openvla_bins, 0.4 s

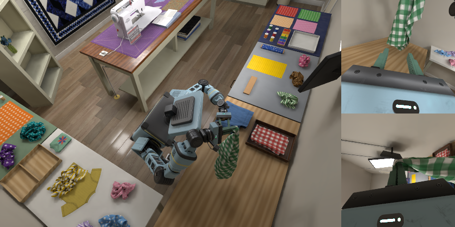R 317 78 971, 96 -21 17, 9 84 53, 2. L 420 105 1489, -5 86 -51, -100 0 10, 51. Base. Camera 1576, -8 -56 -82

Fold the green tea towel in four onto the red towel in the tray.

128 128 128 84 137 121 3 126 124 121 128 128 128 118 128 128 128
